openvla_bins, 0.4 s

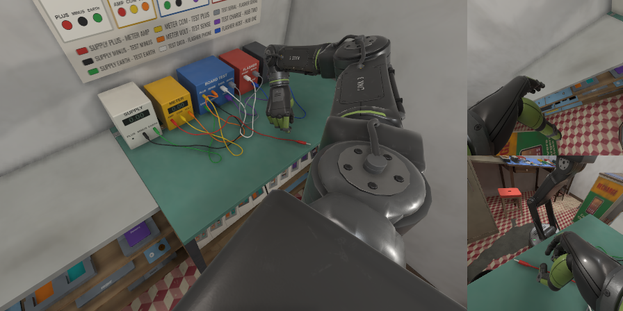R 187 -93 719, 39 66 64, -32 75 -57, 9, tips 17 30 107, 18 65 108, 6 43 74, -10 40 66, -21 39 60. L -448 295 165, 0 62 78, 77 50 -40, 96, tips 15 12 123, 21 -106 124, 4 -106 125, -13 -107 122, -28 -104 102. Base. Head -50 51. Camera 572, 0 -62 -78

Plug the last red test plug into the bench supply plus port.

149 141 147 121 150 151 26 128 128 128 128 128 128 128 128 128 128 128 128 128 128 128 128 128 128 128 128 128 255 128 128 128 128 128 128 128 128 128 128 128 128 128 128 128 128 128 128 128 128
